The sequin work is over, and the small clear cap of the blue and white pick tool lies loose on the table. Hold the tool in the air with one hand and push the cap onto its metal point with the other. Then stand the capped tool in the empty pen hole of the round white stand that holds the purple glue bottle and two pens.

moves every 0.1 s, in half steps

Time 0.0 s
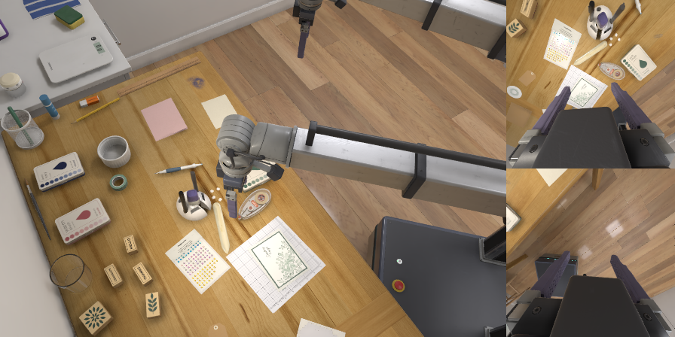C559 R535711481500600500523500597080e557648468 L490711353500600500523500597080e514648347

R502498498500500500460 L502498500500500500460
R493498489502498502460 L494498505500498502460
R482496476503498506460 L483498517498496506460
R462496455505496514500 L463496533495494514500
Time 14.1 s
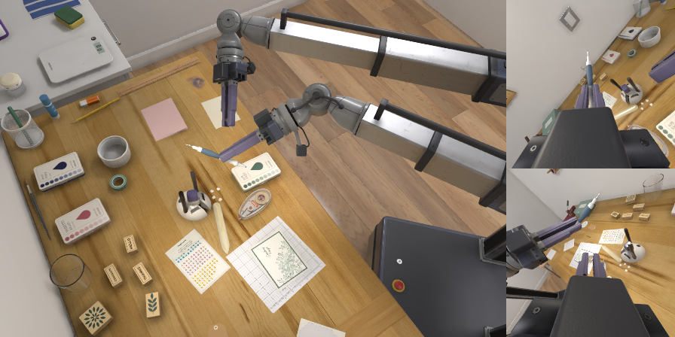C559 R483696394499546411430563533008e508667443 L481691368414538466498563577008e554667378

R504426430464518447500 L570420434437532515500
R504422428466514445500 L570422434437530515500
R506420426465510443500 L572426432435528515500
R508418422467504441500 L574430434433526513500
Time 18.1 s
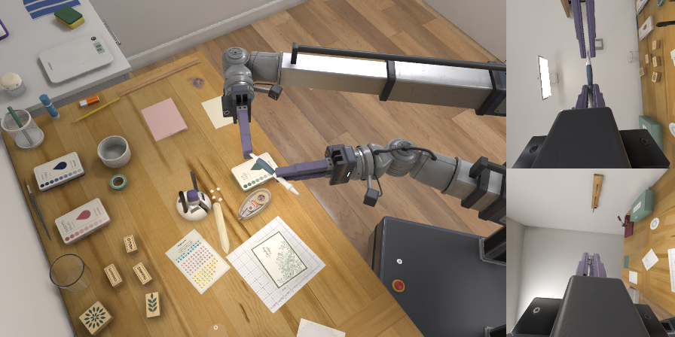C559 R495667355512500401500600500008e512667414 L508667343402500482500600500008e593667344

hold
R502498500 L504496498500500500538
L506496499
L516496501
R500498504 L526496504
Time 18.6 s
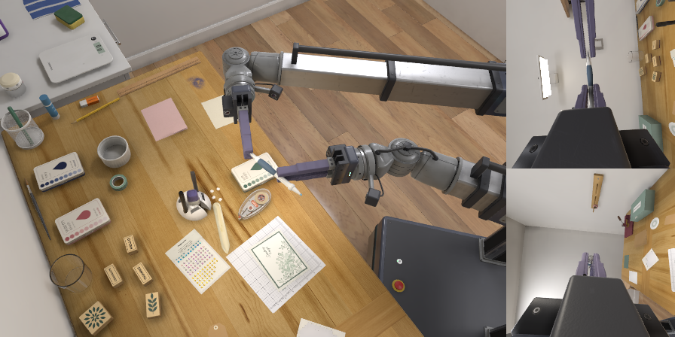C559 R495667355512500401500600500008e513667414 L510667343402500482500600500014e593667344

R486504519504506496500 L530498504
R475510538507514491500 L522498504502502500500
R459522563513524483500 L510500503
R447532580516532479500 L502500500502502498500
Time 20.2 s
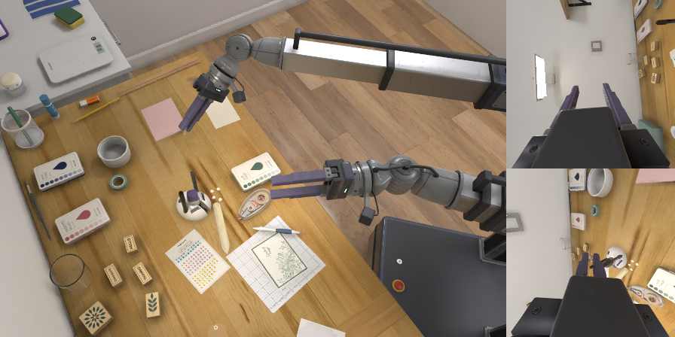C559 R453709401442567453559574533008e514667426 L506668336401502488501600503046e592667336

R492534471552512506500 L490498477
R501524466552506506500 L490496475
R503516460550500506500 L492496475
R501512458550496504500 L492496475500498502500
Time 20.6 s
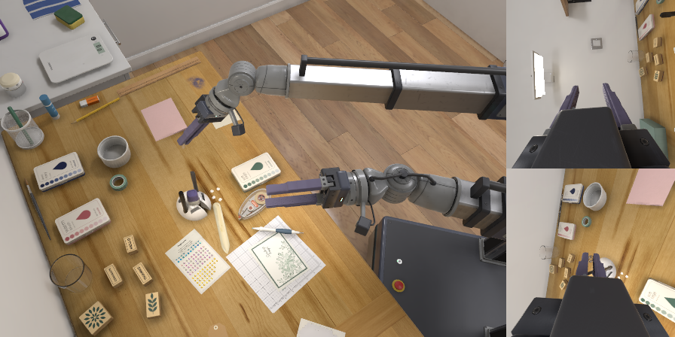C559 R452715394438577485558558557008e516667404 L503668331401501488501600503046e590667332

R498510456548494500500 L494496473498496502500
R496508453548492498500 L494496473498494502500
R492504453547492496500 L496498474500494500500
R490502453545492492500 L496498474500494500500
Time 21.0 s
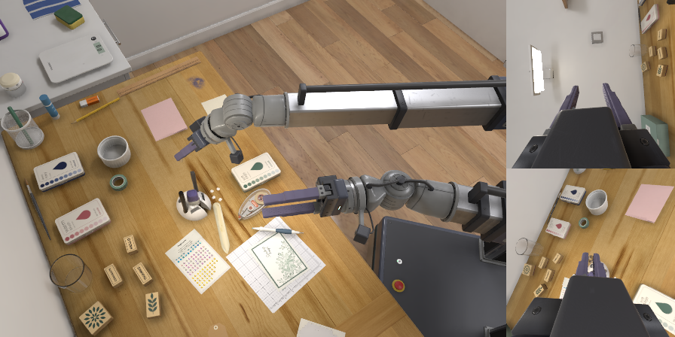C559 R451717384439579508555534576008e514667383 L502668326401501485500600502046e588667330

R488500455543492490500 L496496474498494500500
R487498459541494487500 L496494476498492500500
R487496465533498489500 L498494480
R488494471527500490500 L499496484500494500500
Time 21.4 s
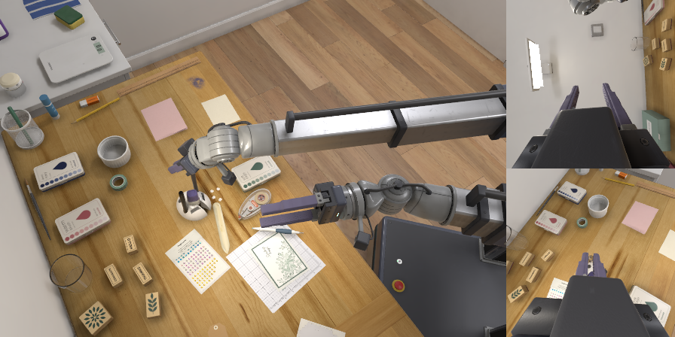C559 R448717376446579527555509583008e508667365 L501668321402500480500600501046e587667328

R494494479519500492500 L501496488
R497496486512500495500 L500496494498496500500
R499496494506500497500
L502498500
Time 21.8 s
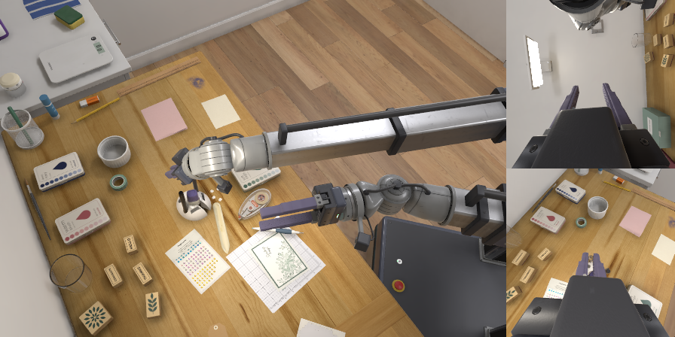C559 R447717374448579534555500584008e504667357 L501667320402500478500600500046e586667328

hold
hold
hold
R508502501494498500500 L502506500508494499490
R516506501486494501500 L504520500519488494500
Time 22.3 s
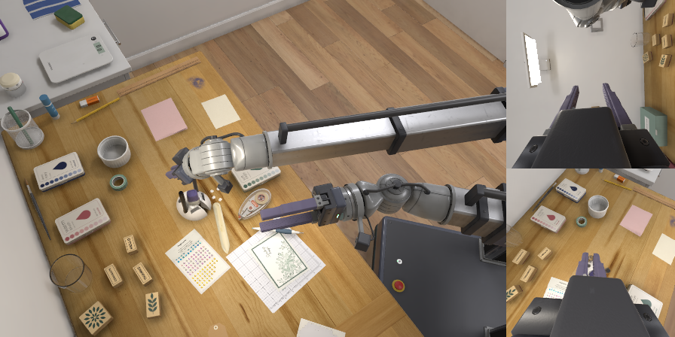C559 R447717373449579533554501584008e504667358 L501668319403501477501600502046e586667329

R528510504474490502500 L505542508531480489500
R540510505466486503500 L509564515542472481500
R546504506459486507500 L512588523548468474500
R550494506457486509500 L518604530551466466500
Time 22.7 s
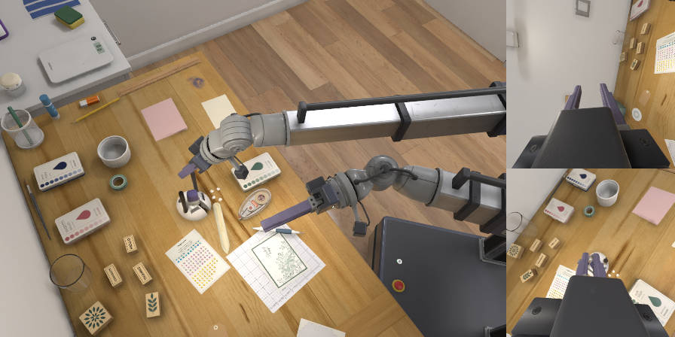C559 R455719374444583506546525585008e514667371 L503683322411525461511593535036e583667337

R550482504457488512500 L521612534549466462500
R550472504456490516500 L521614536546464458500
R552460504456492518500 L523614538544464453500
R552450504456494520500 L525608540542464451500
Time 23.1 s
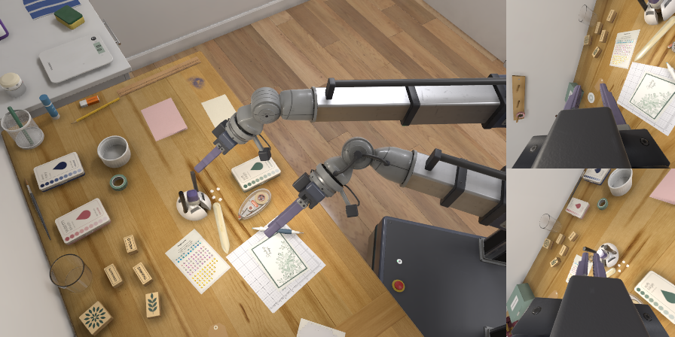C559 R466713375435573479536554576008e529667387 L507706330435561455523572565036e573667348

R552438502458498525500 L527598538540466451500
R554428502458500527500 L527588540540466451500
R556422505458502529500 L527576540538466449500
R558412505455504530500 L529564542537466447500
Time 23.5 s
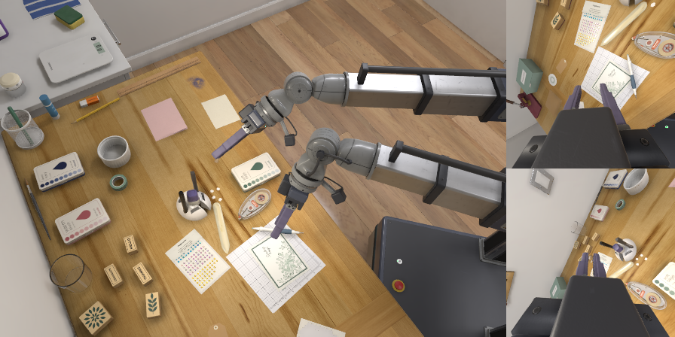C559 R477699376424551461524579556008e547667398 L512723338472589464524543587036e556667352

R560404505455508530500 L530548545537468447500
R564398503455512532500 L530532547537470447500
R564398505455514530500 L530514547535474447500
R562404507458514529500 L528498544530480450500
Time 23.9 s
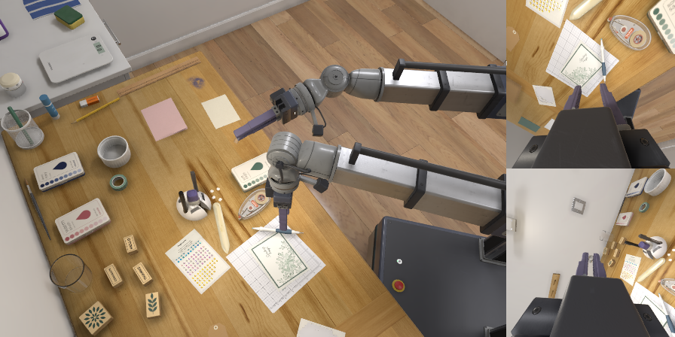C559 R489680377412521457509596528008e567667402 L519729348512598486516512598036e537667350

R550422506464512521500 L523490536523486460500
R538444503475510516500 L518486528516490471500
R520468500485504509500 L511490515509494485500
hold
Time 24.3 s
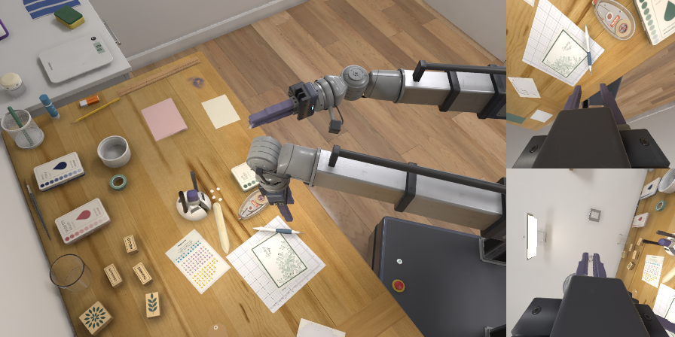C559 R496671378409506460501599512008e578667401 L521727352530595497511500599036e527667348

hold
R500498500500500500500
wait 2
R502498498
L500498498
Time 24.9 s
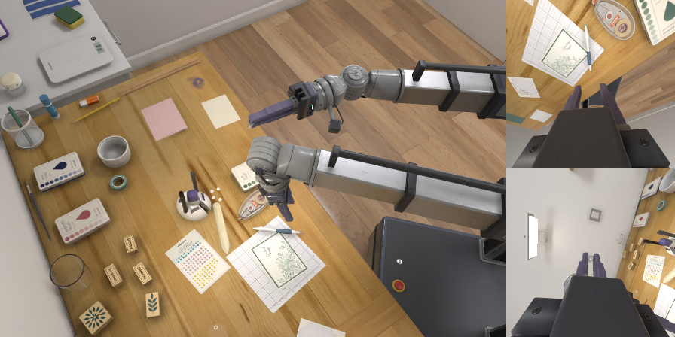C559 R496671378409506460501599512008e578667401 L521727352530595497511500599036e527667348

hold
hold
hold
R500502500 L500502500
R500514500e500514500 L500512500e500514500
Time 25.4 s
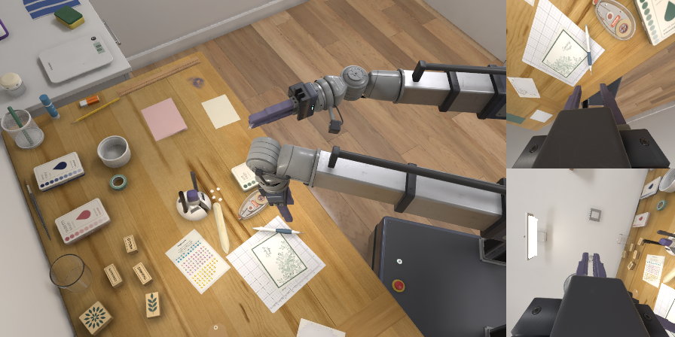C559 R495672378409506460501599512008e578667401 L521727352530595497511500599036e527667348

R500530500e500530500 L502528500e500530500
R502544500e500542498 L502544500e502542500
R502554500e500548498 L502556500e506548499
R502556500e500548498 L500558500e506548499
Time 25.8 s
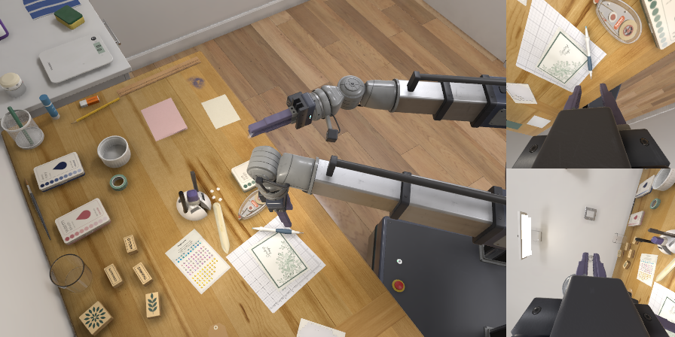C559 R495681378409507460502599513008e578675401 L521736352529596497511500599036e528675348

R502556500e500546498 L500558500e504546498
R502552500e500546500 L500556502e502546500
R500550500e500546500 L502556500e500546500
R500550500e500546500 L502556500e502546500
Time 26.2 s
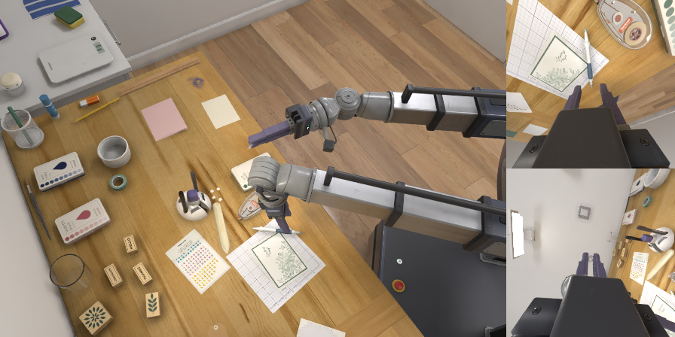C559 R495691378409508460503599513008e578685401 L521746352528596497511500599036e528685348

R502546500e500546498 L502550500e498546500
R502534500e502544498 L500540500e492544499
R502516500
hold
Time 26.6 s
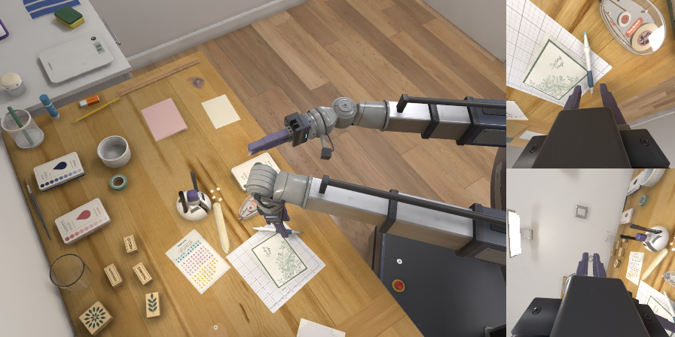C559 R495697378409506460501599512008e578693401 L521753352530595497511500599036e527693348

hold
hold
hold
L502500500
R500508500e500510498 L502508500e500510500
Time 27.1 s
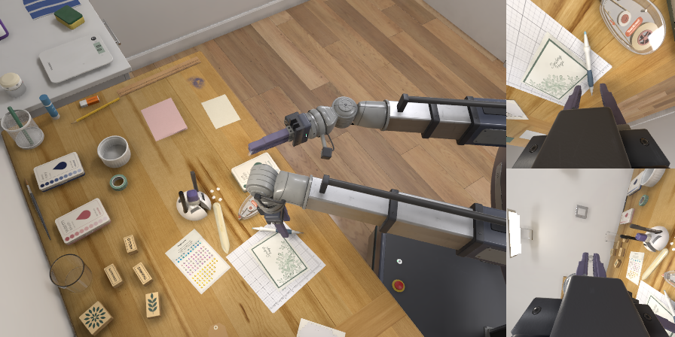C559 R496697378409506460501599512008e578693401 L521753352530595497511500599036e527693348

R500522500e500524498 L500522500e500524500
R500534498e500536498 L500534500e498536500
R502536498e500540498 L500536500e500540500
R502526500e500528500 L502526500e500528500
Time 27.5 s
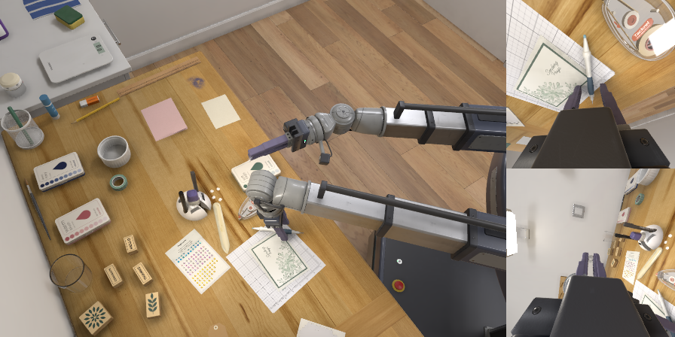C559 R496704378409506460501599512008e578699401 L521760352530595497511500599036e527699348

hold
hold
hold
hold
hold
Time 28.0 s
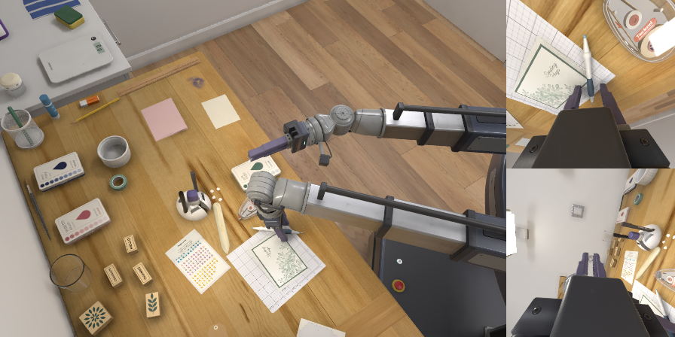C559 R496705378409506460501599512008e578701401 L521761352530595496511500599036e527701348

hold
hold
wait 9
L500498500500500500464
hold
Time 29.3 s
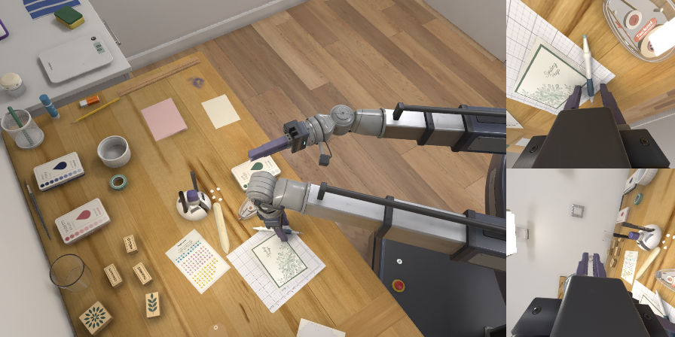C559 R496705378409506460501599512008e578701401 L521761352530595497511500599036e527701348

hold
hold
hold
hold
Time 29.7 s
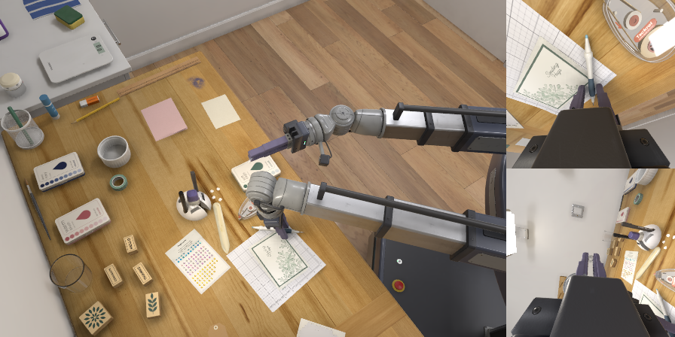C559 R496705378409506460501599512008e578701401 L521761352530595497511500599022e527701348

hold
hold
hold
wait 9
R500496500 L502496500
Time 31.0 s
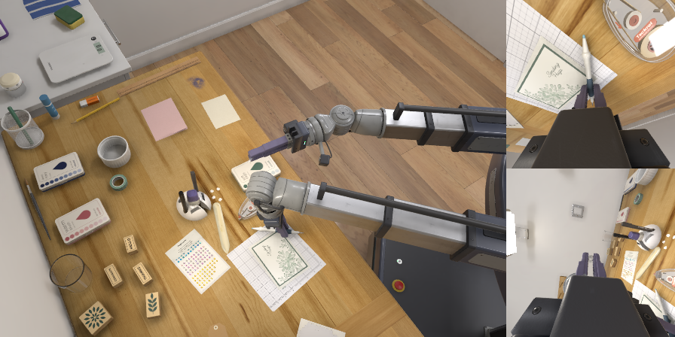C559 R496705378409506460501599512008e578701401 L521761352530595496511500599011e527701348

R500486500e500488500 L502486500e500488498
R502472500e500474500 L502472500e500474498
R502456500e502462500 L500456500e498462500
R502446500e500454500 L500444500e494454500
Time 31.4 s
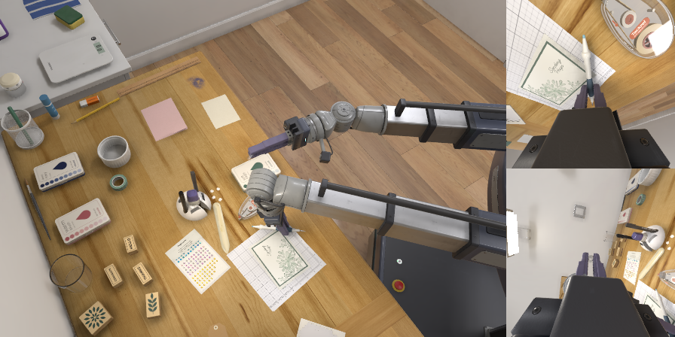C559 R496700378409506460501599512008e578696401 L521756352530595497511500599011e527696348

R500436500e500452500 L500434500e490452499
R502438500e500452500 L502436500e492452499
R502444500e500454500 L502440500e498454500
R502446500e500454500 L502440500e500454498
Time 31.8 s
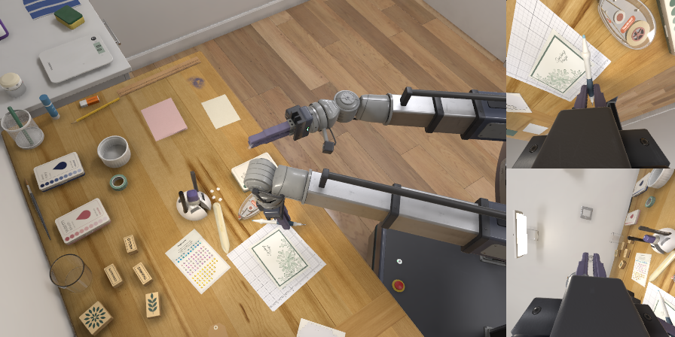C559 R496689378409504459500599512008e578686401 L521746352532595496511500599011e526686348

R500446500e500452500 L500440500e500452500
R500448500e500454498 L500442500e498454500
R502448500e500454498 L500442500e500454500
R502446498e502454498 L502440500e498454500
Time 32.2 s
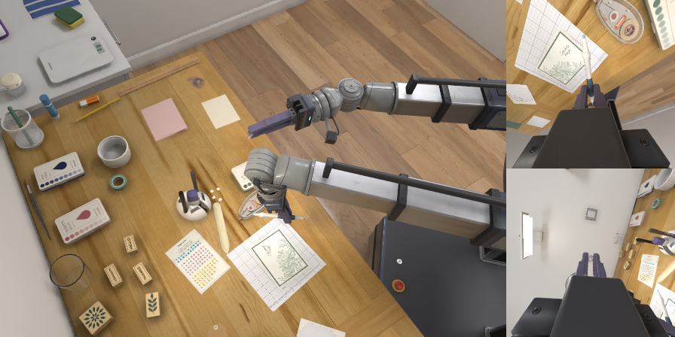C559 R495679378409505460500599512008e578676401 L521736352531595496511500599011e526676348

R502448498e500452498 L502444500e500452498
R502458500e500454500 L502454500e506454499
R502474500e500470500 L500470500e506470499
hold
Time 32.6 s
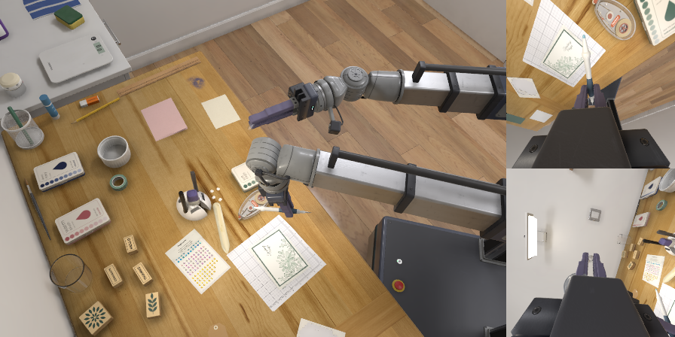C559 R496671378409506460501599512008e578667401 L521727352530595497511500599011e527667348

hold
hold
hold
L496500502508498505500
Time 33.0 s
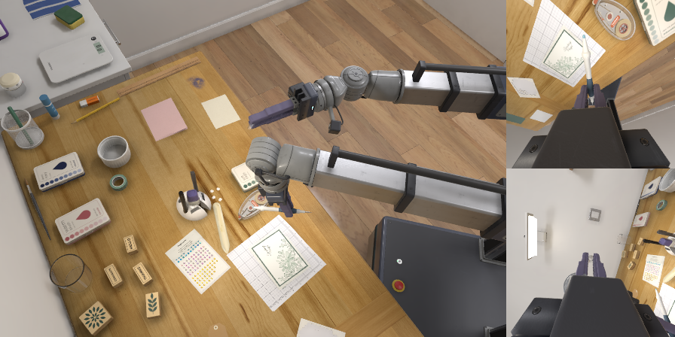C559 R496671378409506460501599512008e578667401 L521727352530595497511500599011e527667348

R504498498 L490502503517494509500
R508496495498498500500 L482502504529488514500
R512494495 L475498506538482521500
R512494495496496500500 L469488506548476526500
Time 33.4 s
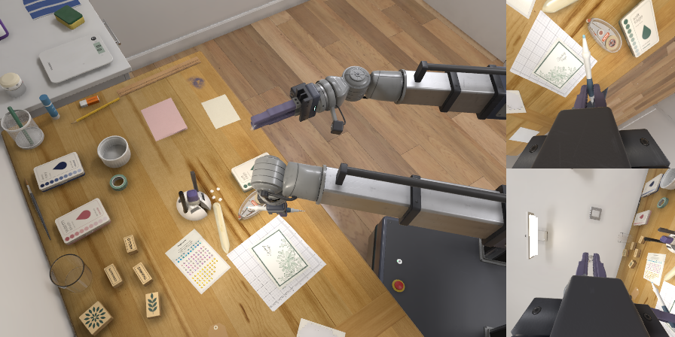C559 R497671377409505458501599511008e579667401 L517728353518596520503479598011e529667338

R512494495 L468472503554472531500
R512492495496498500500 L466456501555468533500
R514492495496498502500 L466440501555466535500
R512492495494496500500 L468426499553464535500
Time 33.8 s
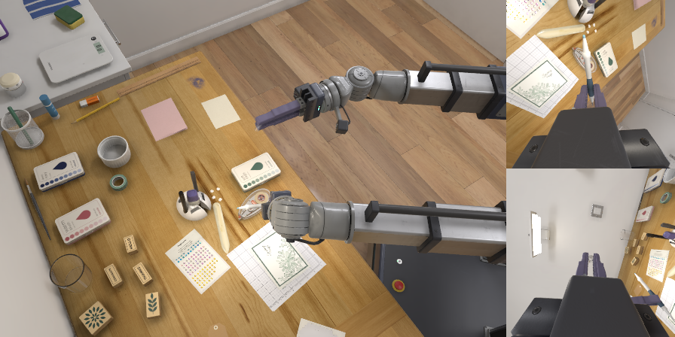C559 R499670376410504457500600508008e581667401 L510719354489582556491443582011e540667319

R512492497494496500500 L470414498551464534500
R512492497 L470402498551462534500
R512492497496498502500 L470392498551462534500
R510492495494498500500 L470384498554462533500
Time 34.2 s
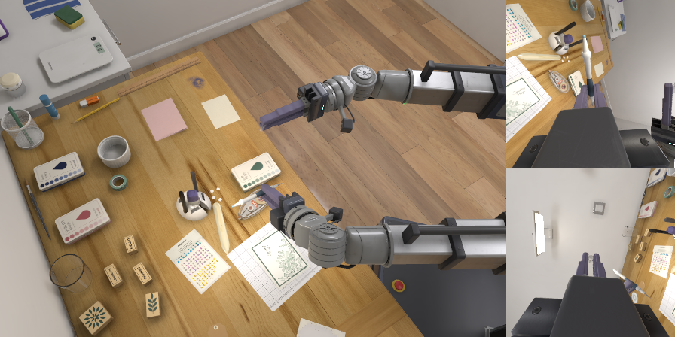C559 R501669375411502455500600505008e582667402 L504702353459556572490419557011e555667309

R510492497494496500500 L470376498554462531500
R512492495496496500500 L470374498556460529500
R512494497496496500500 L472376498554460525500
R510494497496498500500 L480390498551462520500
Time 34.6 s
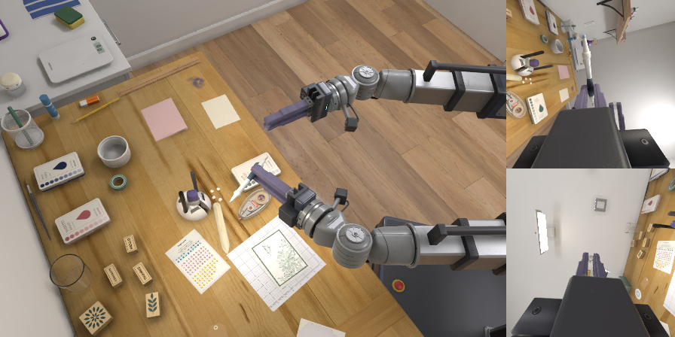C559 R504668374412501452500600501008e584667402 L497676352429514570497401516011e566667309

R506494495 L488412501543468514500
R499496482498498500500 L494448503525482508500
R490498471 L498478504
R490498477500500500500
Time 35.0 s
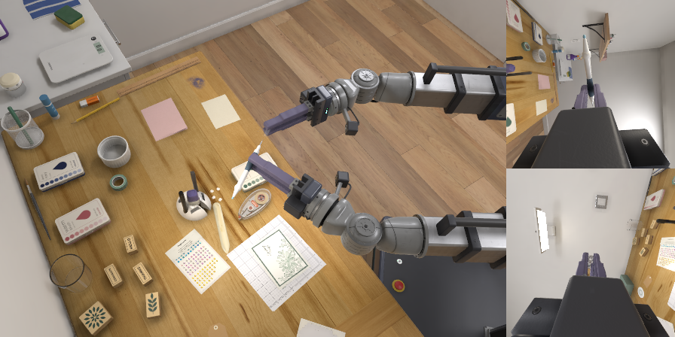C559 R503668370413500452500600500008e583667400 L496667352422500562500400501011e570667313

L502496502500500500500
hold
R502498500 L502498502
hold
R500498496
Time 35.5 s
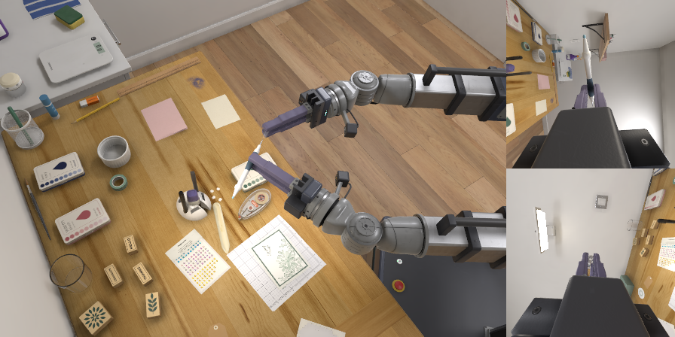C559 R503668370412500452500600500008e583667399 L496667352421500562501400500011e570667313

R499496494
R497496488
R495498484
R494498481
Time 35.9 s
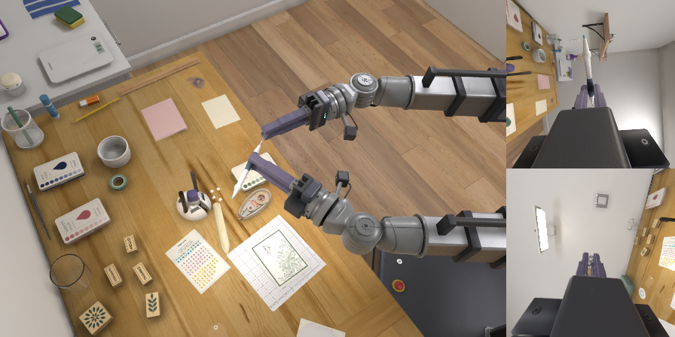C559 R502667367412500452500600500008e582667397 L496667352422500562500400500011e570667313

R492498481
R492498479
R492498477
R492496477
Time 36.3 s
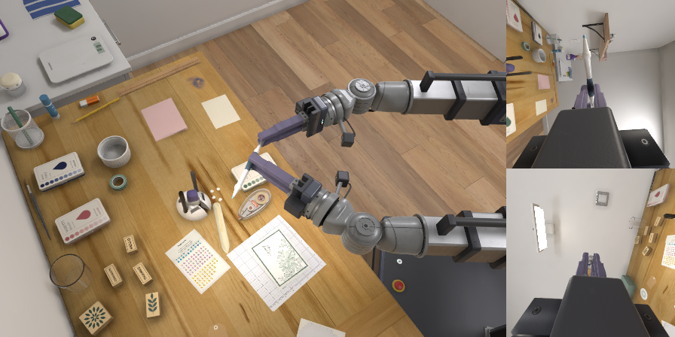C559 R500668363412500452500600500008e580667393 L496667352422500562500400500011e570667313

R492496479
R494498481
R494498479
R496498480
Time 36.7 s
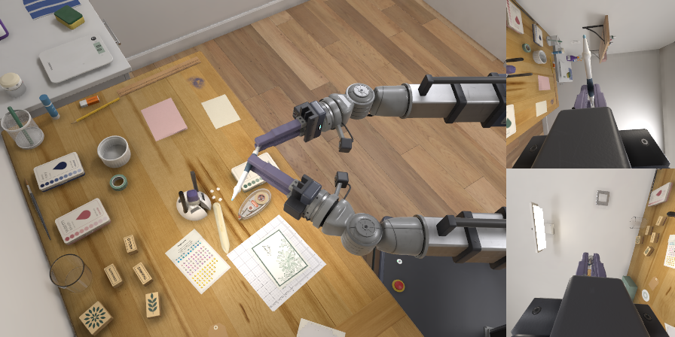C559 R499667361412500453500600500008e579667391 L496667351421500561500400500011e570667313

hold
R499498490
R502498498
R505498506
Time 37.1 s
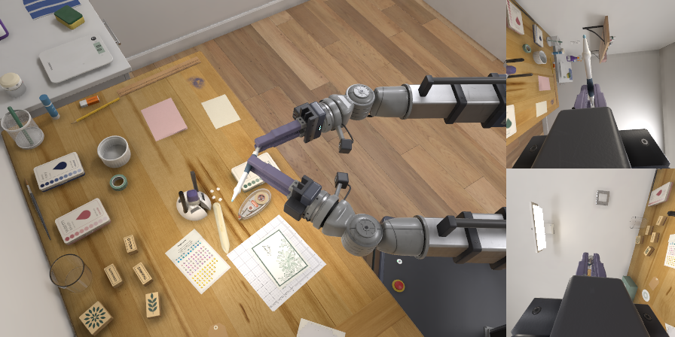C559 R499667360412500453500600500008e579667391 L496667351421500561500400500011e570667313

R505498508
R505498506
R504498504
hold
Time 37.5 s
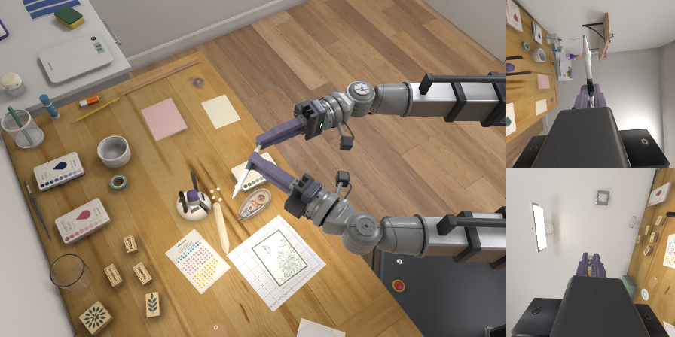C559 R499667362412500452500600500008e580667392 L496667353422500562500400500011e570667313

hold
L500498500500500500529
hold
hold
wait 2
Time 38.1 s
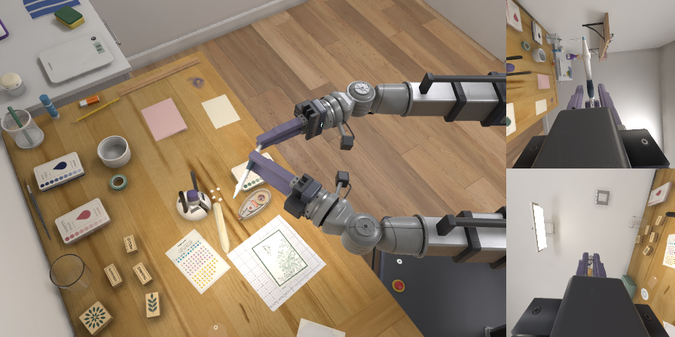C559 R500668362412500452500600500008e580667392 L496667352422500562500400500033e570667313

hold
hold
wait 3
R500498500 L511498493
R498500500 L521498484
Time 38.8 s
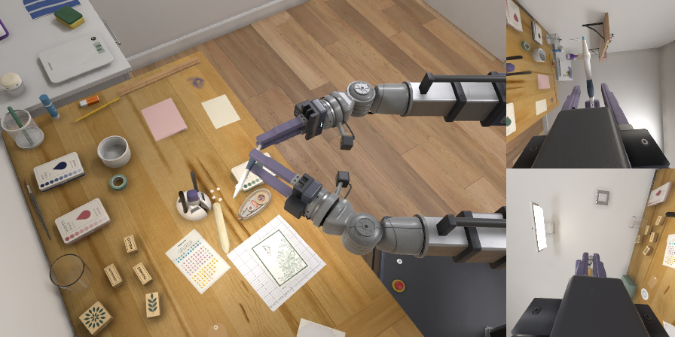C559 R500668362412500452500600500008e580667392 L497667352422500562500400500040e571667313

R489504509504502498500 L526498476500498500500
R476512522510504499500 L522498472500496500500
R454524542518506496500 L515498469498494500500
R437536557523506492500 L506498470498494502500
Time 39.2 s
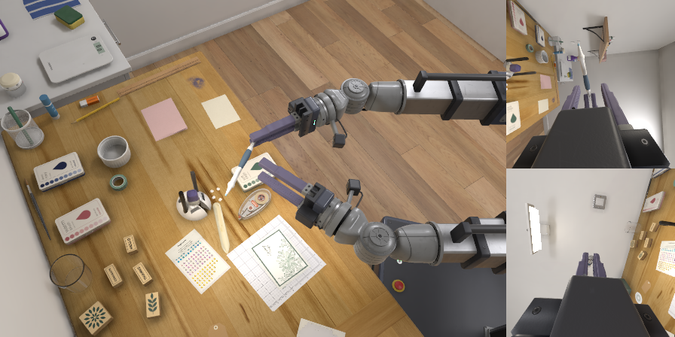C559 R495670366411504454502600507008e575667395 L501667346420500560500400501040e576667309

R428544564527506490500 L502498472498494502500
R426548566531508489500 L502498476
R426550564533508489500 L502498478500496500500
R428552564533508487500 L502498478
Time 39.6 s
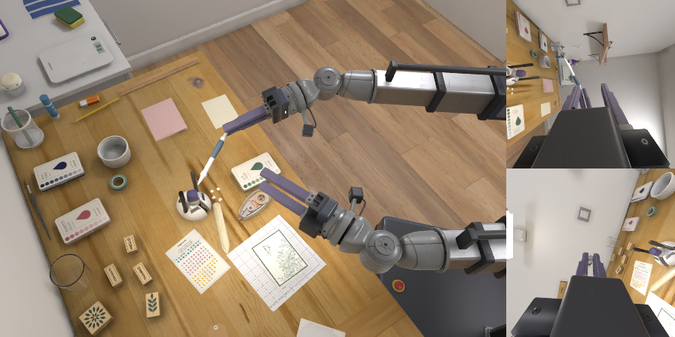C559 R480680379410519461509596527008e561667402 L501667341418500558501400501040e577667306

R429560562538508483500 L502498478
R429564556540506481500 L502498480498498500500
R432570543544504478500 L503498482498496500500
R435576531548502474500 L504498480500494500500
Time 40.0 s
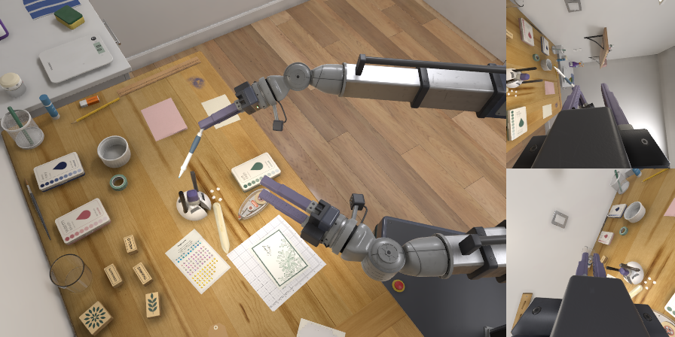C559 R465692390413540472522583551008e545667406 L502668337417500556501400502040e578667304

R447578508551500470500 L504498480
R459572489547500470500 L501498482500496500500
R470560475542500471500 L501498486500496500500
R475550468540500473500 L501498490500496500500
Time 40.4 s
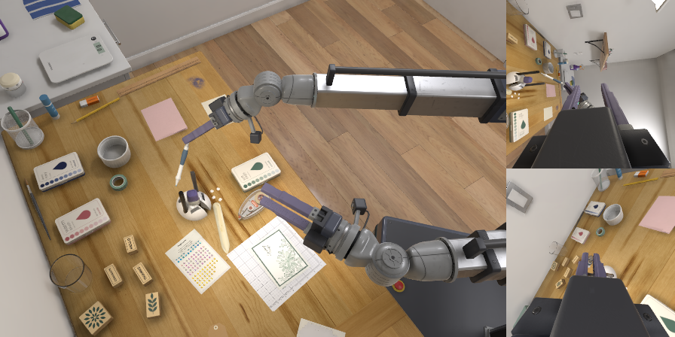C559 R456707389423563489536557574008e529667396 L502668333416500554501400502040e579667302

R479542466536502475500 L503498492500496500500
R479534466534504477500 L502498494500496500500
R481526466532504479500 L502498494
R483520466532506481500 L502498496500498500500
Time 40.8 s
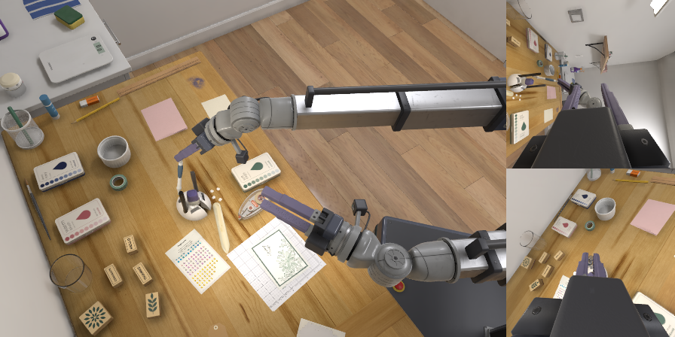C559 R451715382435575507545531584008e517667380 L502668332414501552501400502040e580667302

R485514469530508482500 L502498494500498500500
R487506469527508484500 L502498496500496500500
R490502473525508488500
R492498477521508490500 L502498500
